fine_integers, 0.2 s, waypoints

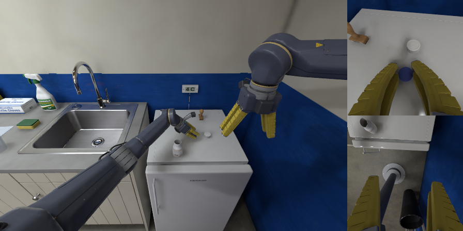R 507 -146 328, 0 0 -100, 14 -99 0, 110. L 827 17 22, 36 -61 -71, -86 -51 0, 32. Camera 106 16 652, 81 15 -57, 19 -98 0
50707,-14612,32765,-31341,-2150,-5,11012,82659,1666,2209,22582,-12868,9312,3245

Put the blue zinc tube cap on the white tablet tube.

50720,-14608,32759,-31341,-2151,-2,11014,83582,3613,4934,23312,-12174,9214,1872
